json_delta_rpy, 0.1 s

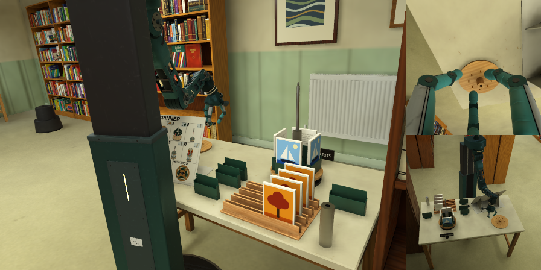R 544 -64 891, 3 14 -99, -49 86 11, 50, tips 0 -34 153, 29 17 152, -29 16 153. Base. Camera -884 -548 1333, 88 34 -32, 33 -94 -8

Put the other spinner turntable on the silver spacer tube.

{"arm": {"position": {"x": 3.4, "y": 25.5, "z": -5.2}, "rotation": {"roll": -1.3, "pitch": 0.3, "yaw": 6.0}}}
